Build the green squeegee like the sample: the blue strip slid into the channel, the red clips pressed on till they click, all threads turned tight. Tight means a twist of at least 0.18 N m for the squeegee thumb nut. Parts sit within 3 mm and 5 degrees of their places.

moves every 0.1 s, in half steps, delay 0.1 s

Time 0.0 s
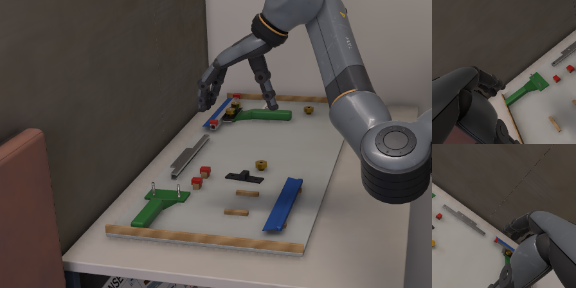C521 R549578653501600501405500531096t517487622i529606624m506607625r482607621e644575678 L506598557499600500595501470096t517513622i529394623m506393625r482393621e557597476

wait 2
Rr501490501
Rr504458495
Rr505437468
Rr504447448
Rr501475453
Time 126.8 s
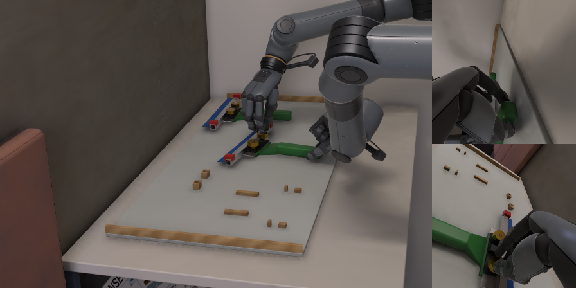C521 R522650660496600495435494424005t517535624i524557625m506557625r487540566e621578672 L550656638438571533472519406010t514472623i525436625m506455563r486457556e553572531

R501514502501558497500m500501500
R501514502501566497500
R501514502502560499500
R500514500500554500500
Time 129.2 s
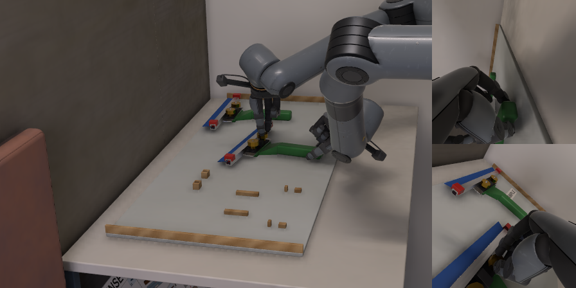C521 R522649660502600504520495598007t518536623i525559625m506559625r487540566e602585657 L550656638437571533472519406010t514472623i525435625m506455563r486457556e553572531

R498494501502406503500t500499500i500499500m500500501e571470565
R503498501499388503500t499502499i500497499m500496498
R502498499498384501500t498500501i500498500m500496499e590466560
R501500497499384503500t499501500i500498499m500496498
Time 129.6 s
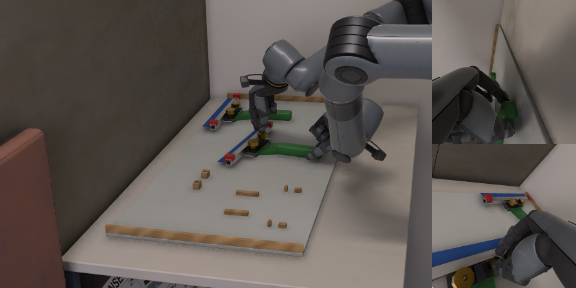C521 R521648661498600505454495589006t518537623i524558624m506560625r487540566e619578670 L550656638437571533472519406010t514472623i525436625m506455563r486457556e553572531

R501500497499384503500t500504499i500497499m500496498r500501498e577466537
R502500499499396503500t499500500i500501500m500499500r500500501
R502498499498410501500i500501501r500500501e531464510 Le501500502
R500500500498420501500i500502501
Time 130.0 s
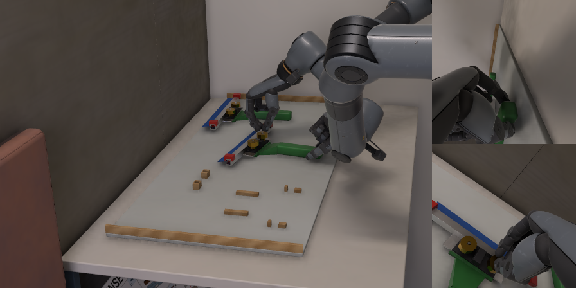C521 R522648660496600503407495535001t518539622i524556624m506556624r487540565e630573675 L550656638437571533472519406010t514472623i525436625m506455563r486457556e553572531

R498498501499434503500
R498498501498448501500
R498498504498452501500
R498500501500452500500
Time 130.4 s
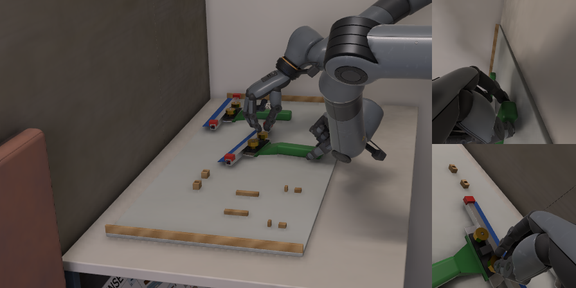C521 R522648660495600499402495481004t517537623i524558625m506557625r487540567e629566675 L550656638437571533472519406010t514472623i525436625m506455563r486457556e553572531

R498502501500450500500e492534498
R500502500500440500500
R501502502500432500500
R500502500500434500500 Lt507472490
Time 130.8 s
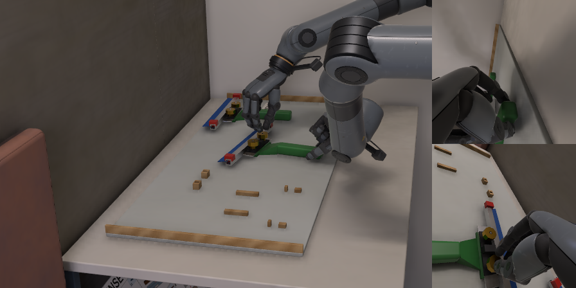C521 R522648661496600497419495442004t517537623i524558625m506557625r487540567e625574673 L550656638437571533472519406010t514472623i525436625m506455563r486457556e553572531

R499514498500458500500
R497522499500490500500
R498516501500528500500
R501514502502556499500
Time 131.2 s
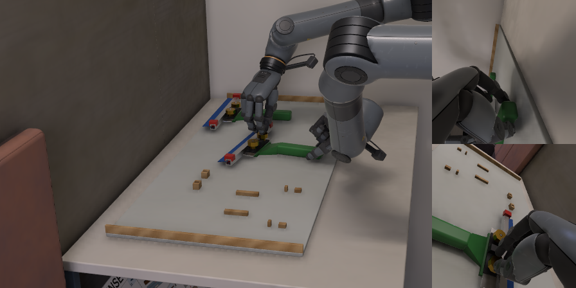C521 R522649660496600496432495427004t517537623i524558625m506557625r487540567e623577672 L550656638437571533472519406010t515472623i525436625m506455563r486457556e553572531

R500514500501568497500t500499501
R499514498499564498500t501498501e525450507
R501514497498554501500
R502512499498546501500m500501500
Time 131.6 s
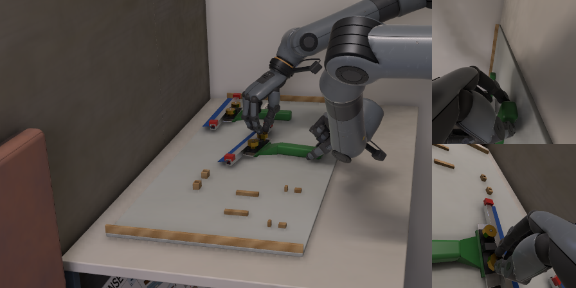C521 R522650661496600499406496465004t516536624i524556624m506557624r487540567e628568674 L550656638437571533472519406010t515472623i525435625m506455563r486457556e553572531

R501512497497544499500e508488502
R501512497497544499500
R501512494499552498500t502500500i500502501
R499512496499568498500i500503501m500501501
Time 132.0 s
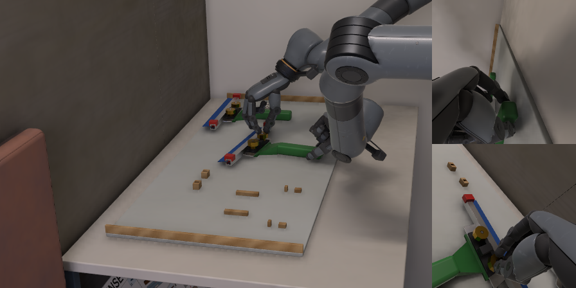C521 R522650661495600500400495499005t516536624i524556624m506557624r487540567e630569675 L550656638437571533472519406010t515472623i525436625m506455563r486457556e553572531

R498512497498580501500
R498514497500594500500
R496514498499606498500i500504501e439530474
R496514498499614498500e420528461
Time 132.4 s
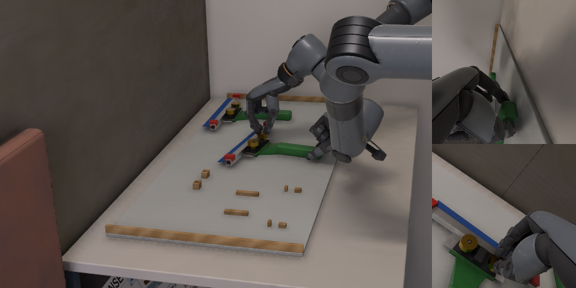C521 R522649661496600503415495552005t517535624i524556624m506557624r487540567e627574674 L550656638437571533472518406010t515472623i525436625m506455563r486457556e553572531

R494514499500616500500m500502501e410532448
R496514501500616500500t502502500i500505501e407534435
R496514501499614498500t503501499i500502500m500504501
R496506498501580497500m500505501
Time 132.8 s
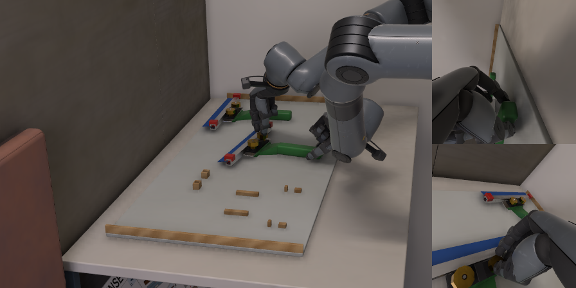C521 R522649661499600505485495599008t516534624i525560625m506557624r487540567e609580664 L550656638437571533472518406010t515472623i525436625m506455563r486457556e553572531

R496496498502532499500
R497492502501472502500m500503501
R498492501501418504500t499499501i500498500m500501501e556472556
R503498501499392503500t498500500m500499499e581464568
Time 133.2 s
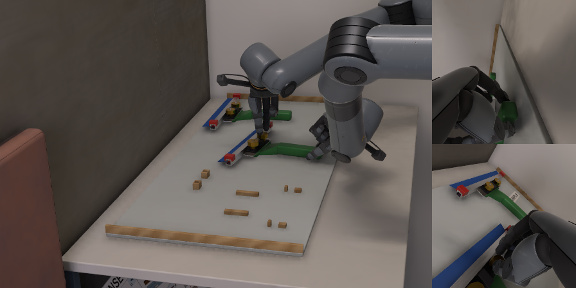C521 R521648660501600505501495600009t519535623i525560625m506561625r487540567e607580662 L550656638438571533471519406010t515472623i525435625m506455563r486457556e553572531

R502500499501384502500t498499501m500498500
R501500497499384503500t499501499i500498499m500498499
R501500497499384503500t500505499i500497499m500497499r500500499e582468541
R502500499499394503500t500501500i500499500m500499500r500501500
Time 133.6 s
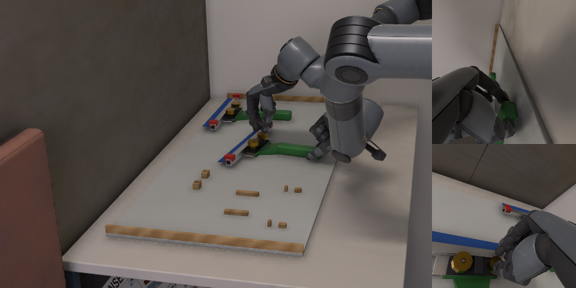C521 R521648660497600504425495566007t517535623i524557624m506560625r487540567e626574674 L550656638437571533471519406010t515472623i525436625m506455563r486457556e553572531

R503498501498406501500t500503500i500499500m500498500e539466514 Le499502503
R500500500498416501500t501505498i500497499m500497499r500500498
R498500501497432502500t500499500i500501500m500499500r500499500e498462497
R499500503498446501500
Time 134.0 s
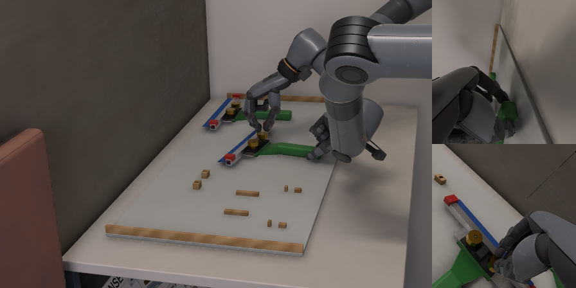C521 R522648660496600501400496503000t517540622i524555624m506557624r487541566e630567675 L550656638437571533472519406010t515472623i525436625m506455563r486457556e553572531

R498498504501452502500
R498500501500454500500t500498501
R498500501500454500500e490526500
R500500500500446500500e495560503
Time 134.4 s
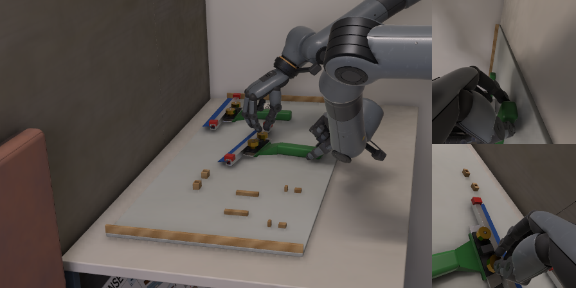C521 R522648661495600499406495467005t517536623i524557624m506557624r487540566e627566674 L550656638437571533472519406010t515472623i525436625m506455563r486457556e553572531

R500502500500436500500e486574497 Le499502503
R501502502500430500500
R500508500500444500500
R498518501500474500500
